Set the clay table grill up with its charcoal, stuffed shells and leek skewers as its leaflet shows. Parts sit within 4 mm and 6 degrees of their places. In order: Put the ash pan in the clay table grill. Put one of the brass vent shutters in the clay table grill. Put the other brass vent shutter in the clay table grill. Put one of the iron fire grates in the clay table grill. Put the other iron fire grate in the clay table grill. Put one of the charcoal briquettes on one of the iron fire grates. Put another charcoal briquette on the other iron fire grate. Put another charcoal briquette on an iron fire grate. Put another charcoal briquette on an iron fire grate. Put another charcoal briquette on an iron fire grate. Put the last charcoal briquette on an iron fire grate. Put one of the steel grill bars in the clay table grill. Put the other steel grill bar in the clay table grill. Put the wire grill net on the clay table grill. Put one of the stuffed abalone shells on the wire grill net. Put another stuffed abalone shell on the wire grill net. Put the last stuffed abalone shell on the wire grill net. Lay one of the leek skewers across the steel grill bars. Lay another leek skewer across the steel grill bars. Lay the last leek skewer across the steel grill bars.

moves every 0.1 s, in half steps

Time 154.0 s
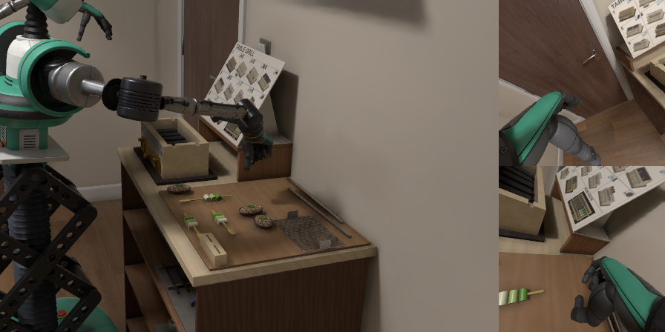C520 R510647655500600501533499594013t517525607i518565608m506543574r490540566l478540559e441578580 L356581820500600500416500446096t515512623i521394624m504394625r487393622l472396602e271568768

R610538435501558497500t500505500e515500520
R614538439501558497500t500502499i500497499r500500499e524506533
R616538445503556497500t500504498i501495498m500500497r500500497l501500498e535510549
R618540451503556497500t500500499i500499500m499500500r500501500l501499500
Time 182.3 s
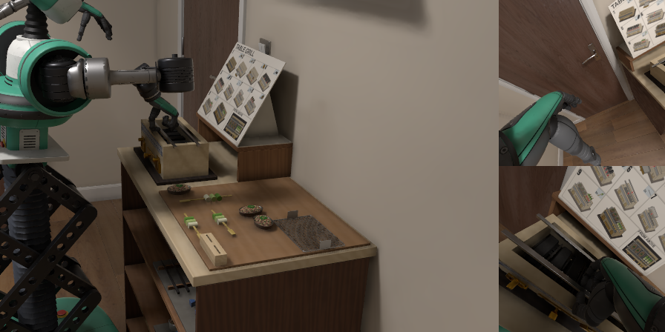C520 R433644727488599494589514543006t518531605i519559608m506545563r490543556l478542551e454576643 L356581821500600500416500446096t515512623i521394624m504394625r487393622l472396602e271568768

R500472500i499502500m500500502r500499501l500499501
R500452500t500502501m500499506r501497503l500500503e500474496
R500444500m500498507r500498506l500499504e499468496
R500448500m500499507l501498506
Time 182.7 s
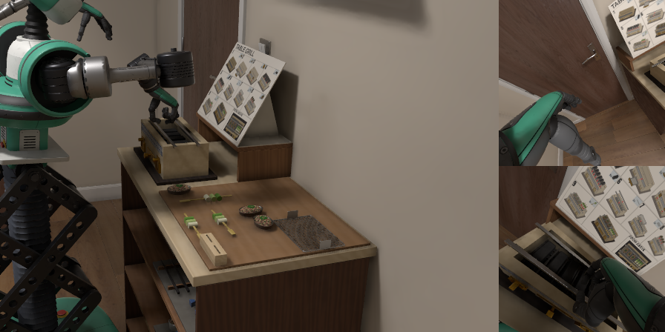C520 R433635727488599494589513543004t518533606i518561608m506543569r490540561l478541555e454572643 L356581821500600500416500446096t515512623i521394624m504394625r487393622l472396602e271568768

R500464500m500500505r500500503l501498504
Rm500500502r500500502l500500502
R500496500m500500502r500500502l500500502
Rr500500502
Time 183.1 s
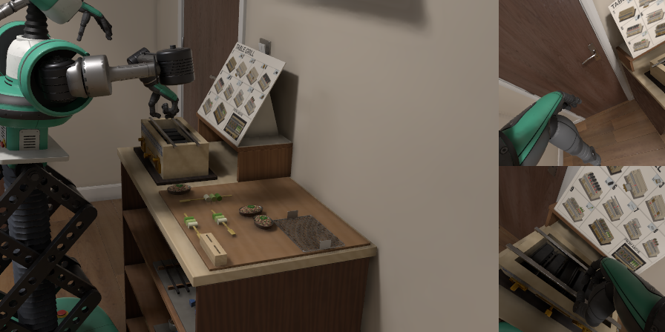C520 R433632727488599494589514543004t518533606i518562608m506543573r490540564l478540559e454570642 L356581820500600500416500446096t515512623i521394624m504394625r487393622l472396602e271568768

Rr500500502
Rt500499500r500500502
Rt500496505i499505506m500500505
Rt500485514i500518515m499505523
Rt500472518i502532517m497529544
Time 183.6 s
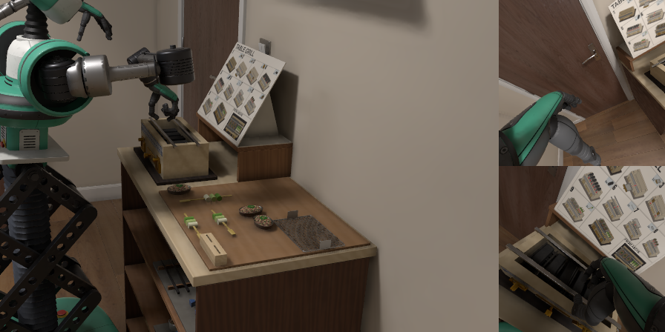C520 R433632727488599494589514543022t518523617i517575621m506545590r490540566l478540559e454570642 L356581820500600500416500446096t515512623i521394624m504394625r487393622l472396602e271568768

Rt501465511i505534508m498549542l501499500
Rt499472503i506523500m500551526
Rt497485498m503534506
Rt497493498i502504499m502518500
